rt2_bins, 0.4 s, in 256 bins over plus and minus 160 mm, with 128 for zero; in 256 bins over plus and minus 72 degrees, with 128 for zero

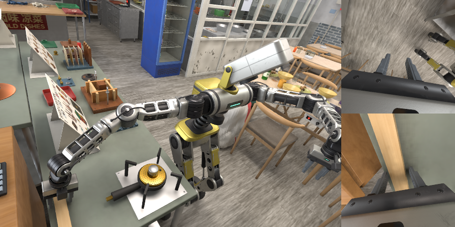R 50 -805 821, 0 -14 -99, 2 99 -14, 56. L 516 101 1019, 1 0 -100, -94 -34 0, 42. Base. Camera 563 -777 1603, -63 53 -58, 54 82 16

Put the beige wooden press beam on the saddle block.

0 128 128 133 129 128 128 184 128 128 128 128 128 128 157 128 128 128
